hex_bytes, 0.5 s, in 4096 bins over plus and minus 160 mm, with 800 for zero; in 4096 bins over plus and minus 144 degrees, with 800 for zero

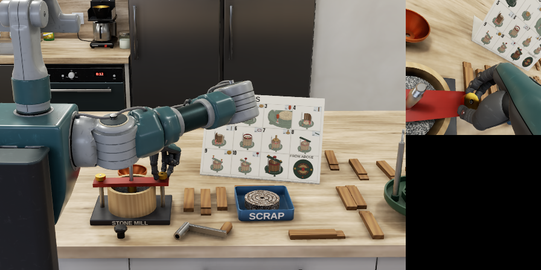R -124 748 1652, 0 100 -3, 48 3 88, 21, tips 24 29 124, 24 65 126, 5 64 125, -10 43 57, -22 42 51. Base. Camera 879, 0 35 94, 100 0 0

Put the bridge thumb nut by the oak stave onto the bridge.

7FD8077E980E80DB48ED47D17B08197FF82580D80C830819800800800800800800800800800
